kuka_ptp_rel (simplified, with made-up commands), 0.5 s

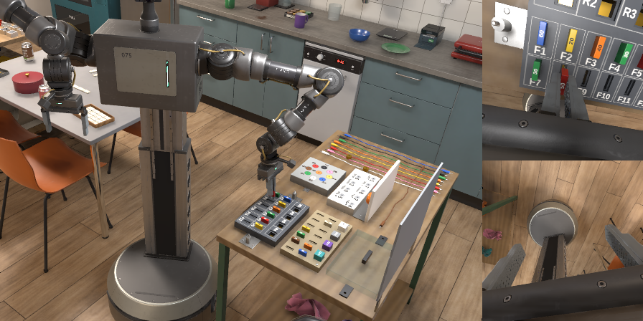R joints 138 26 -125 137 -52 22 -166, 379 -200 355, 0 0 -100, 0 -100 0, 110. L joints 58 88 -114 134 -44 -45 0, 193 480 51, 8 13 -99, 87 -50 0, 8. Torso joints 896. Base. Camera 1693 430 1169, -83 -4 -55, -9 99 6

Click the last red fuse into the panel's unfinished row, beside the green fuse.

R: PTP_REL {A1 -0.07, A2 0.07, A3 -0.09, A4 -0.13, A5 -0.04, A6 0.00, A7 -0.22}
L: PTP_REL {A1 -0.29, A2 -0.68, A3 -0.08, A4 -0.27, A5 0.21, A6 -0.31, A7 0.31}
L: GRIP(0.0)
